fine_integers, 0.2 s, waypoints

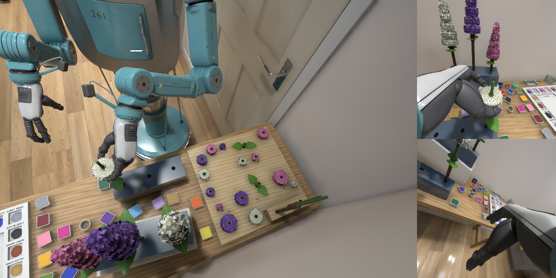R 416 -162 172, 0 0 -100, 100 0 0, 96, tips 15 -12 123, 21 106 124, 4 106 125. L 564 70 252, 40 -58 -71, -82 -57 0, 32, tips 15 -14 124, 15 -78 125, 6 -44 63. Base. Camera 713 289 761, -45 6 -89, -6 99 10
41632,-16229,17155,-22212,-22213,-1,9600,1501,-1202,12307,2122,10563,12425,404,10632,12533,56402,7031,25160,23221,-12112,9530,3234,1525,-1394,12408,1547,-7830,12536,619,-4427,6318,0,0,0

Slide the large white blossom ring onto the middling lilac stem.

41632,-16230,17152,-22212,-22213,4,9600,1500,-1198,12309,2123,10560,12426,403,10630,12534,56417,7007,21862,23215,-12111,9557,1742,1525,-1994,12358,1547,-7230,12486,619,-4527,6318,13,16,4
